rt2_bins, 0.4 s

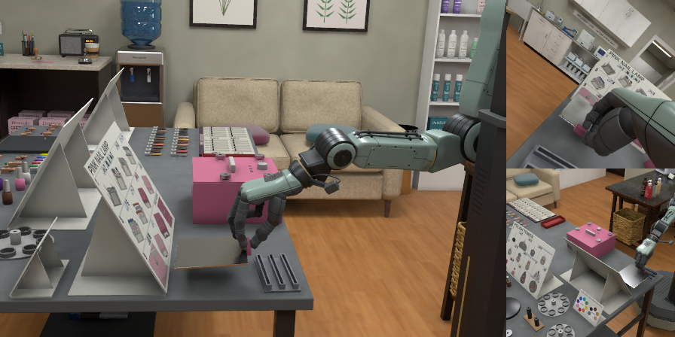R -55 582 87, 0 23 -97, 0 97 23, 3, tips 20 46 148, 30 68 150, 8 68 150, -13 50 69. Base. Camera -1228 698 577, 96 -10 -27, -9 -100 4

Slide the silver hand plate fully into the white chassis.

0 162 106 169 130 128 128 255 128 128 128 128 128 128 128 128 128 128 128 128 128 128 128
